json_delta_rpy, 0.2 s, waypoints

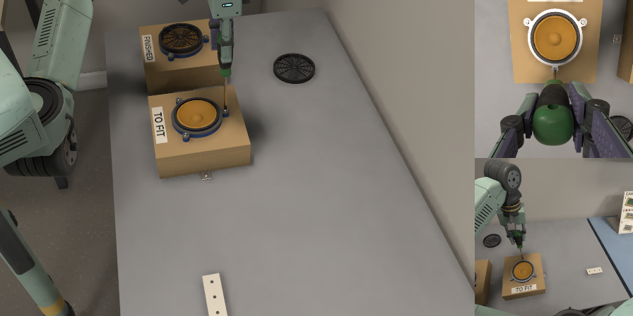R 601 -56 258, 0 0 -100, 46 89 0, 31. Base. Camera 124 -688 873, 40 50 -77, 78 -63 0

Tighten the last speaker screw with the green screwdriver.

{"arm": {"position": {"x": 0.0, "y": 0.0, "z": 5.0}, "rotation": {"roll": 0.0, "pitch": 0.0, "yaw": 15.0}, "grip": 0.15}}
